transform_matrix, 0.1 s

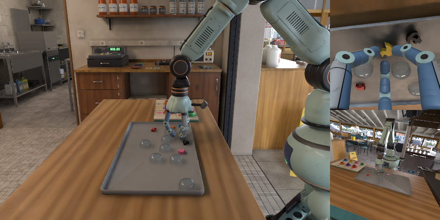R 457 157 24, 1 0 -100, 27 96 1, 23, tips 0 -18 146, 18 11 147, -16 9 147. Base. Camera 177 991 389, 36 -89 -30, -93 -37 -1
matrix: -0.963 0.268 0.006 0.457 0.268 0.963 0.005 0.157 -0.005 0.006 -1.000 0.024; gripper: 0.023; thumb: 0.000 -0.018 0.146; index: 0.018 0.011 0.147; middle: -0.016 0.009 0.147
base: 0.000 0.000 0.000

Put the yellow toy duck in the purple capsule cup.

matrix: -0.961 0.276 0.006 0.459 0.276 0.961 0.004 0.151 -0.005 0.006 -1.000 0.051; gripper: 0.021; thumb: 0.000 -0.017 0.147; index: 0.016 0.009 0.146; middle: -0.017 0.009 0.146
